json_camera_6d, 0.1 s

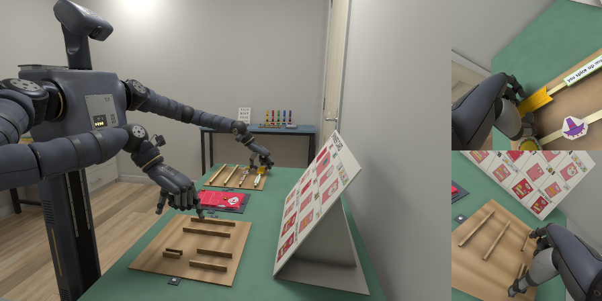R -118 160 682, 1 97 24, 97 5 -24, 72, tips 15 -12 123, 15 105 124, 6 44 74, -10 40 66, -21 39 60. L 166 93 1241, 3 97 24, -97 -3 25, 19, tips 17 -24 106, 17 -71 107, 6 -43 74, -10 -41 66, -22 -39 60. Camera 412, -2 -97 -24
{"right": {"position": [-0.118, 0.160, 0.682], "rotation": [0.242, -0.240, 0.940, 0.970, 0.045, -0.238], "gripper": 0.072, "thumb": [0.015, -0.012, 0.123], "index": [0.015, 0.105, 0.124], "middle": [0.006, 0.044, 0.074], "ring": [-0.010, 0.040, 0.066], "little": [-0.021, 0.039, 0.060]}, "left": {"position": [0.166, 0.093, 1.241], "rotation": [-0.247, 0.237, -0.940, -0.969, -0.028, 0.247], "gripper": 0.019, "thumb": [0.017, -0.024, 0.106], "index": [0.017, -0.071, 0.107], "middle": [0.006, -0.043, 0.074], "ring": [-0.010, -0.041, 0.066], "little": [-0.022, -0.039, 0.060]}}

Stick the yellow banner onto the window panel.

{"right": {"position": [-0.118, 0.160, 0.682], "rotation": [0.242, -0.240, 0.940, 0.970, 0.045, -0.238], "gripper": 0.072, "thumb": [0.015, -0.013, 0.123], "index": [0.015, 0.105, 0.124], "middle": [0.007, 0.043, 0.074], "ring": [-0.010, 0.040, 0.066], "little": [-0.021, 0.039, 0.060]}, "left": {"position": [0.168, 0.097, 1.242], "rotation": [-0.247, 0.237, -0.940, -0.969, -0.027, 0.247], "gripper": 0.014, "thumb": [0.017, -0.027, 0.106], "index": [0.017, -0.068, 0.107], "middle": [0.006, -0.043, 0.074], "ring": [-0.010, -0.041, 0.066], "little": [-0.021, -0.039, 0.059]}}
